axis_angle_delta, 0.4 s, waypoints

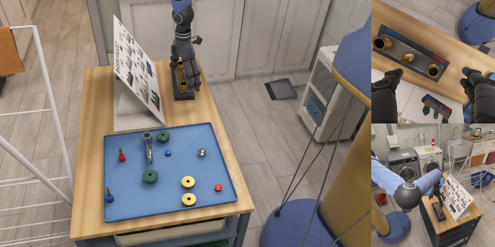R 530 -530 90, 0 0 -100, -20 98 0, 141, tips 0 -84 179, 15 79 181, -15 79 181. Camera 881 475 837, -24 -68 -69, -94 34 0

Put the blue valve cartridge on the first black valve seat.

position: 0.0 0.0 0.1; gripper: 15.2; thumb: 0.0 -0.3 -0.3; index: 0.0 0.4 -0.2; middle: 0.0 0.4 -0.2
